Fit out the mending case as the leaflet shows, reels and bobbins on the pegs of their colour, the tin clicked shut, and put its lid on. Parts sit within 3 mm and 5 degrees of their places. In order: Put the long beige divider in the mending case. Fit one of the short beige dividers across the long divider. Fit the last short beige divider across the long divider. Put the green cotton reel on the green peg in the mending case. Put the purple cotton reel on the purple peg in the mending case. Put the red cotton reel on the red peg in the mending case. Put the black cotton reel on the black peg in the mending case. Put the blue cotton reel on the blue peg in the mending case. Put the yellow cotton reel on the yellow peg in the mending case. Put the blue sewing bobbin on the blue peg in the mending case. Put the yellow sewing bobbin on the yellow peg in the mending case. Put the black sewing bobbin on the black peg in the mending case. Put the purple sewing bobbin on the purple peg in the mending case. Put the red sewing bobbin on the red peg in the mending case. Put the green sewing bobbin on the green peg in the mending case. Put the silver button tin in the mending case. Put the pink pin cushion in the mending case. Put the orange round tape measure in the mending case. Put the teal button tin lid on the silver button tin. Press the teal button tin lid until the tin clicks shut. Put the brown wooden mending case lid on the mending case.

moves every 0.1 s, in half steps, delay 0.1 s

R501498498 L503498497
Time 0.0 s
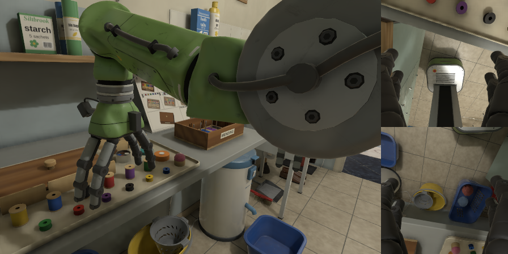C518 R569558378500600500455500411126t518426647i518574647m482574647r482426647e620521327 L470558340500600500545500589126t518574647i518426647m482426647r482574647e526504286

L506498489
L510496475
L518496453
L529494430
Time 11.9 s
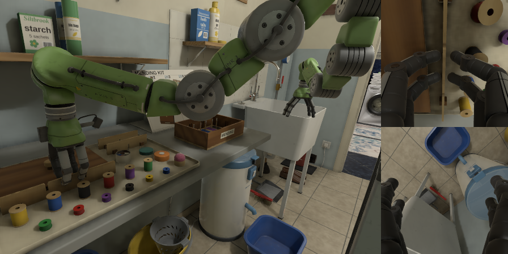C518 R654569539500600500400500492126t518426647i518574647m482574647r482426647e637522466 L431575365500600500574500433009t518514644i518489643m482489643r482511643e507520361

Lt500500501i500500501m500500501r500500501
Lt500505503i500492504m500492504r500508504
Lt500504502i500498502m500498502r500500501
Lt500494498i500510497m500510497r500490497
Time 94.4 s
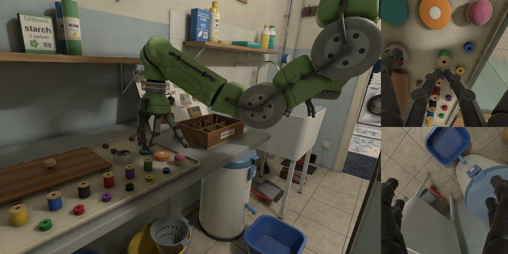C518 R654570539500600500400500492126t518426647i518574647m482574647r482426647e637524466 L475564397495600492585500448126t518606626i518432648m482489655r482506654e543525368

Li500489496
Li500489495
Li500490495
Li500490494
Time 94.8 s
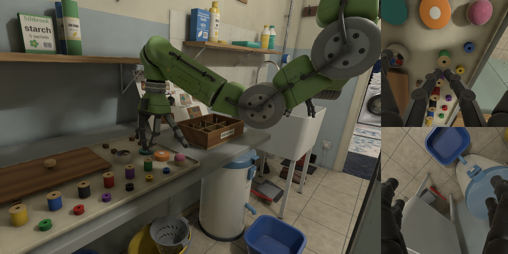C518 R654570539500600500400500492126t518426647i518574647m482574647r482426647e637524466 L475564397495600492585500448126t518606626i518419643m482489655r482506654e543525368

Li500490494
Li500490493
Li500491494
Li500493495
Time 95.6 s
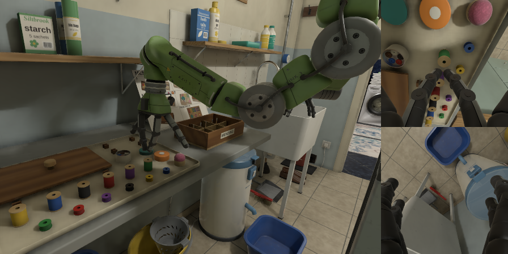C518 R654570539500600500400500492126t518426647i518574647m482574647r482426647e637524466 L475564397495600492585500448126t518605627i518399630m482489655r482506654e543525368

hold
Lm500495500r500505500
Lm500495500r500505500
Lm500495500r500505500
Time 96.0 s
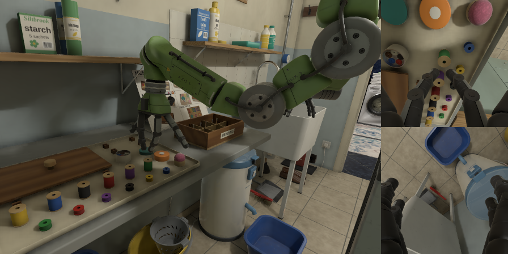C518 R654570539500600500400500492126t518426647i518574647m482574647r482426647e637524466 L475564397495600492585500448126t518605627i518396628m482484655r482511654e543525368

Lm500495500r500506500
Lt500499501m500495500r500506500
Lm500495499r500507501
Lm500495499r500508501
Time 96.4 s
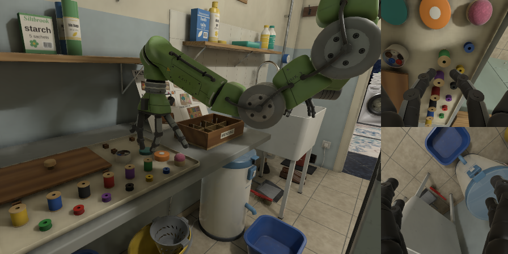C518 R654570539500600500400500492126t518426647i518574647m482574647r482426647e637524466 L475564397495600492585500448126t518605627i518396628m482478655r482517653e543525368

Lm500494500r500508501
Lm500492500r500507500
Lm500492500r500507500
Re500512503 Lt500499501i500499499m500499500r500501500
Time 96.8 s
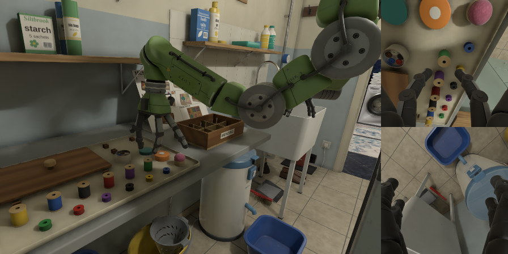C518 R654570539500600500400500492126t518426647i518574647m482574647r482426647e637524466 L475564397495600492585500448126t518604628i518396628m482471654r482526655e543525368

L501510496m500498500r500501500
L501524496502502501500m500498500r500501500
L500534497t500501499m500498500r500501500
L500540497503502500500r500501500
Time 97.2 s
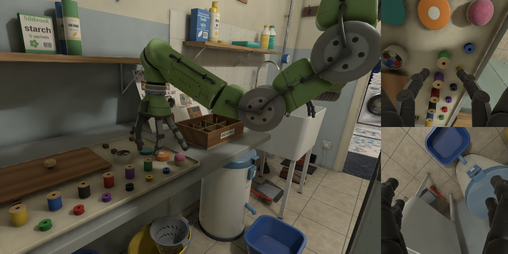C518 R654569539500600500400500492126t518426647i518574647m482574647r482426647e637525466 L475566397495600492585500447126t518603629i518396627m482468654r482529654e544527368

L500534497m500499500r500501500
L500524497
L501514496r500501500
Lm500499500r500501500
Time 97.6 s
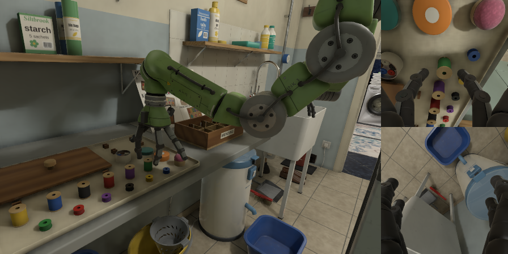C518 R654570539500600500400500492126t518426647i518574647m482574647r482426647e637525466 L475573397495600493584500446126t518604628i518395627m482466654r482530654e545531368

Lr500501500
Lm500499500r500501500
hold
Lm500502500r500498500
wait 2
Lm500502500r500498500
Lm500502500r500498500
Lm500502500r500498500
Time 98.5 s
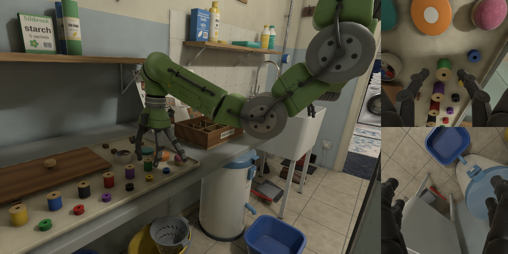C518 R654570539500600500400500492126t518426647i518574647m482574647r482426647e637525466 L475574397495600493584501446126t518604628i518395627m482468654r482528654e545531367

Lm500502500r500498500
Lm500502500r500498500
Lm500502500r500498500
Lm500502500r500498500
Lm500502500r500498500
Lm500502500r500498500
Lm500502500r500498500
Lm500502500r500498500
Lm500502500r500498500
Lm500502500r500498500
Lm500502500r500498500
Lm500502500r500498500
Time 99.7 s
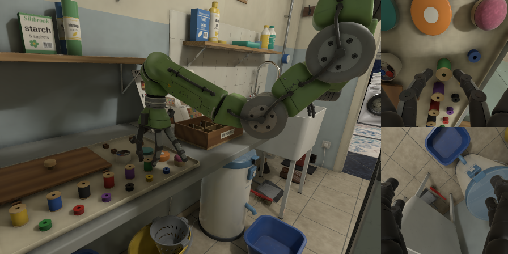C518 R654570539500600500400500492126t518426647i518574647m482574647r482426647e637525466 L475574397495600493584501446126t518604628i518395627m482475654r482522654e545531367

Lt500499501m500502500r500498500
Lm500502500r500498500
Lm500502500r500498500
Lm500502500r500498500
Lm500502500r500498500
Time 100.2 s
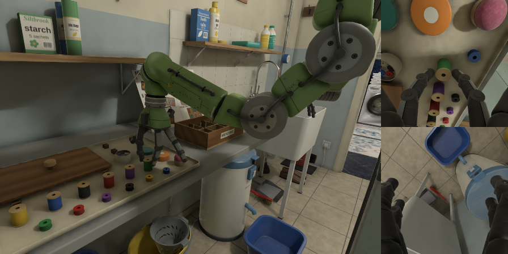C518 R654570539500600500400500492126t518426647i518574647m482574647r482426647e637525466 L475574397495600493584501446126t518603629i518395627m482477654r482520654e545531367

Lm500502500r500498500
Lm500502500
Lr500498500
Lm500502500
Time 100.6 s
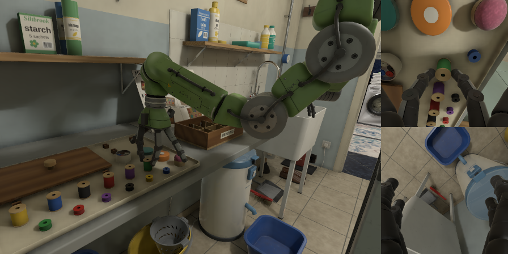C518 R654570539500600500400500492126t518426647i518574647m482574647r482426647e637525466 L475574397495600493584501446126t518603629i518395627m482478654r482519655e545531367

hold
hold
hold
hold
L501480498
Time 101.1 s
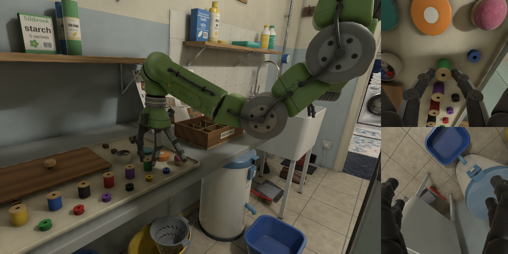C518 R654570539500600500400500492126t518426647i518574647m482574647r482426647e637525466 L475574397495600493584501446126t518603629i518395627m482479655r482519655e545531367

L500458500
L502428501
L508412509498502499500
L522418536498508499500
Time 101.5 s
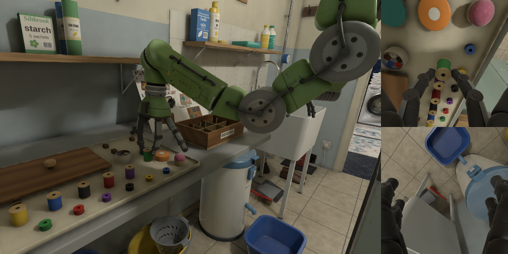C518 R654570539500600500400500492126t518426647i518574647m482574647r482426647e637525466 L476563397495600493584501446126t518603629i518395627m482479655r482519655e544528368

L538440567500516500500
L548468586500520500500
L555488594501522498500
L555498597501522498500
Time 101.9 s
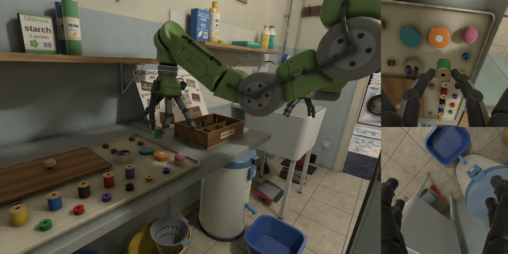C518 R654570539500600500400500492126t518426647i518574647m482574647r482426647e637525466 L483553412494600493578501437126t518603629i518395627m482479655r482519655e544520372

L555500597501522498500
L555500597501524498500
L556500595501524498500
L555498597503522500500
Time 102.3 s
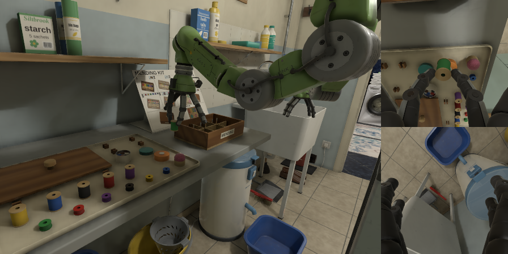C518 R654570539500600500400500492126t518426647i518574647m482574647r482426647e637525466 L494553432493600494566500425126t518603629i518395627m482479655r482519655e545518379

L555498597503522500500
L555498597503524500500
L555500597503524500500
L555498597503522500500
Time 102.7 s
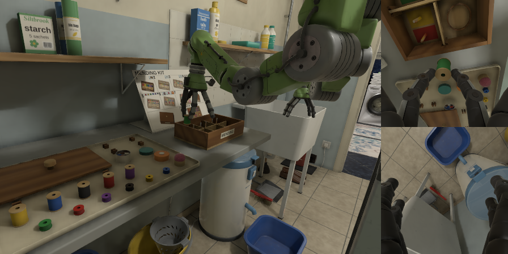C518 R654570539500600500400500492126t518426647i518574647m482574647r482426647e637525466 L506553453492600495553500415126t518603629i518395627m482479655r482519655e545518391

L553498596503522500500
L553500593503522500500
L548504586503520500500
L533516558503514500500
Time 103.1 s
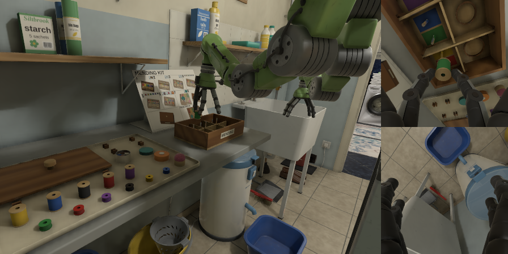C518 R654570539500600500400500492126t518426647i518574647m482574647r482426647e637525466 L517553473492600496540500408126t518603629i518395627m482479655r482519655e546516405

L515528526503508500500
L505524504
hold
hold
